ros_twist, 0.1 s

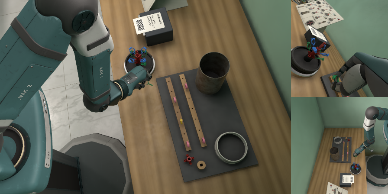R 435 203 96, 33 9 -94, 80 51 33, 8, tips 16 30 124, 16 62 125, 7 45 65. Base. Camera 418 -187 945, 1 36 -93, 97 -22 -8

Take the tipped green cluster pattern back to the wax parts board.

twist: {linear: {x: 0.063, y: -0.049, z: 0.002}, angular: {x: 0.45, y: 0.23, z: -0.46}}
gripper: {position: 0.000}
thumb: {thumb_x: 0.000, thumb_y: 0.000, thumb_z: 0.000}
index: {index_x: 0.000, index_y: 0.000, index_z: 0.000}
middle: {middle_x: 0.000, middle_y: 0.000, middle_z: 0.000}
cmd_vel: {linear: {x: 0.000, y: 0.000}, angular: {z: 0.00}}
